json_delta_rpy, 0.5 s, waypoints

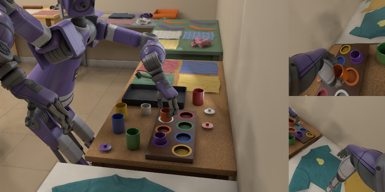R 228 -637 1119, 0 0 -100, 100 0 0, 96, tips 15 -12 123, 21 106 124, 4 106 125, -13 107 122. L 500 -146 908, 0 0 -100, -77 64 0, 43, tips 15 -16 124, 24 -74 125, 7 -74 125, -10 -42 56. Base. Camera 613 -1281 1541, -16 88 -44, 99 17 -2

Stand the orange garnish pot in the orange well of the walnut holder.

{"right": {"position": {"x": 0.0, "y": 0.3, "z": 0.0}}, "left": {"position": {"x": -10.0, "y": -14.1, "z": -33.0}, "rotation": {"roll": -0.1, "pitch": 0.0, "yaw": -0.4}, "grip": 0.30, "thumb": {"thumb_x": 0.9, "thumb_y": -13.6, "thumb_z": -1.9}, "index": {"index_x": -1.0, "index_y": 7.6, "index_z": -1.1}, "middle": {"middle_x": -0.1, "middle_y": 6.5, "middle_z": -1.8}, "ring": {"ring_x": 0.0, "ring_y": 0.0, "ring_z": -0.1}}, "base": {"forward": 0.0, "left": -0.1, "turn_left": 0.0}}
